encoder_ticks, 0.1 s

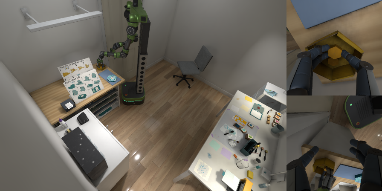R joints -34 -23 114 -39 -64 -107, 368 -104 961, 14 10 -98, -88 46 -8, 80, tips 0 -50 145, 12 48 147, -12 48 146. L joints -22 11 71 -28 -55 -129, 546 71 897, -5 -1 -100, 95 30 -5, 29, tips 0 25 146, 12 -20 147, -12 -21 147. Torso joints 827. Base. Camera 256 1865 2278, -17 -63 -76, -99 14 10
1663,1786,3341,1608,1315,832,80,0,-50,145,12,48,147,-12,48,146,1793,2171,2859,1725,1417,577,29,0,25,146,12,-20,147,-12,-21,147,827,0,0,2048

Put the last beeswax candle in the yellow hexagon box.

1663,1786,3342,1608,1315,832,80,0,-50,145,12,48,147,-12,48,147,1792,2177,2824,1715,1443,595,14,0,19,144,12,-14,145,-12,-16,146,827,0,0,2048
